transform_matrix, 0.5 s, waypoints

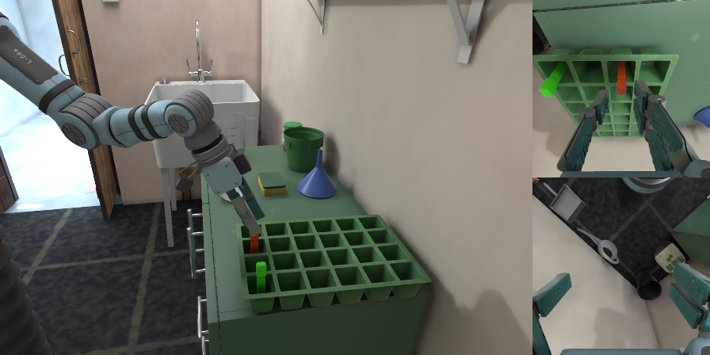R 553 -212 251, 0 0 -100, 0 100 0, 120. L 528 424 113, 32 28 -91, -66 75 0, 34. Camera 854 -14 472, -50 75 -44, 83 56 1
right matrix: -1.000 0.000 -0.002 0.553 0.000 1.000 -0.001 -0.212 0.002 -0.001 -1.000 0.251; gripper: 0.120
left matrix: -0.676 -0.664 0.320 0.528 -0.603 0.748 0.279 0.424 -0.425 -0.004 -0.905 0.113; gripper: 0.034

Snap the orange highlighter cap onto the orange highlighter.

right matrix: -1.000 0.000 -0.001 0.553 0.000 1.000 0.000 -0.212 0.001 0.000 -1.000 0.251
left matrix: -0.679 -0.663 0.315 0.506 -0.600 0.749 0.281 0.405 -0.422 0.002 -0.907 0.188; gripper: 0.091
